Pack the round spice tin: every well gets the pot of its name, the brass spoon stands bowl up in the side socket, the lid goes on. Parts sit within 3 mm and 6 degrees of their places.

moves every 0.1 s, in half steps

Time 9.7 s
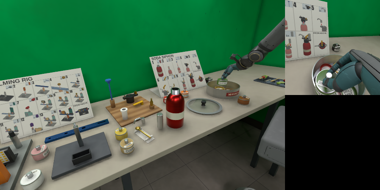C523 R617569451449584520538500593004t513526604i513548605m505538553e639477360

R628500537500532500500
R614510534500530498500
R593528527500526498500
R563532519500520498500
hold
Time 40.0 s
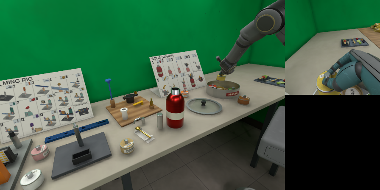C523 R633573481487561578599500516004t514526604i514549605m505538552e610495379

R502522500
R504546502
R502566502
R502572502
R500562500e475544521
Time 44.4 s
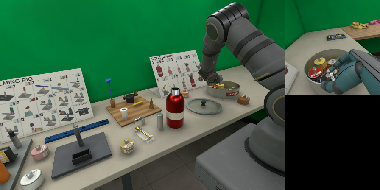C523 R602576455503561579600500496016t513519604i513559605m505537562e557498361

B509547479
B508539483
B506529487
B504518492
B502508497
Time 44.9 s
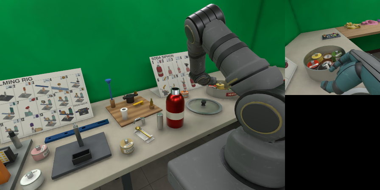C523 R592576448508561579600500490016t513519604i513559605m505537562e542498358

hold
hold
hold
hold
R523500483498508500500
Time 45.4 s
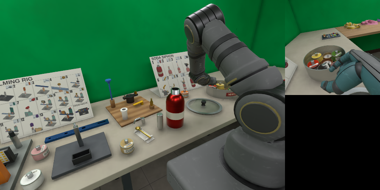C523 R592576448508561579599500490016t513519604i513559605m505537562e541498358

R550500465498518500500
R579498444496530502500
R598498431496536502500
R608500424494540502500
R612500420494542502500
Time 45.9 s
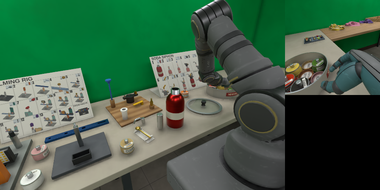C523 R610576436524563573595501468016t513519604i513559605m505537562e546495357

R612502420494542502500
R608506424494542502500
R592520435494538502500
R571532452494532502500
R542530470
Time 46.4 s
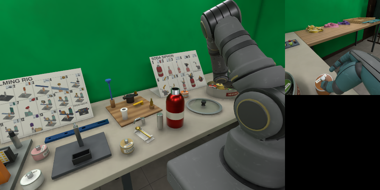C523 R630580422542567562583500444016t513519604i513559605m505537562e553496360

R519518487498510500500
R506506494500504500500
hold
hold
hold
R515524513
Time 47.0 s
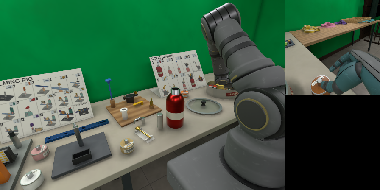C523 R632581420543567560581500442016t513519604i513559605m505537562e555497361

R529546524i500499500
R531554528t500504499i501495499
R525544525t500502500i500497500
R515528519t500504500i500496500
R509518513i500497500
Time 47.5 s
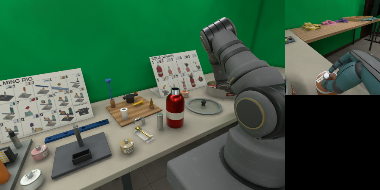C523 R637590425543567560581500442011t513523604i513555605m505537562e557506368

Rt500503500i500495500
Rt500503500i500496500
R500500502t500503500i500496500
R500500502t500503500i501495500
Rt499499500i500498500
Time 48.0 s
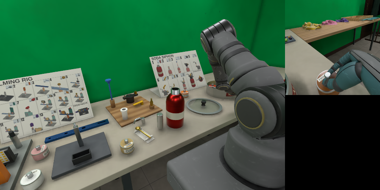C523 R637591426543567560581500442005t513525604i513550606m505537562e558507369

Rt500504499i501496498
Rt500509498i501492497m500500497
Rt501512496i502490496
Rt501511497
R500500500i502490497m500500497
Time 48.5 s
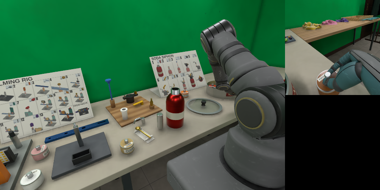C523 R637591426543567560581500442004t513527604i514549605m505537559e558507369

hold
Rm500500497
Ri501489496
Rm500500498
hold
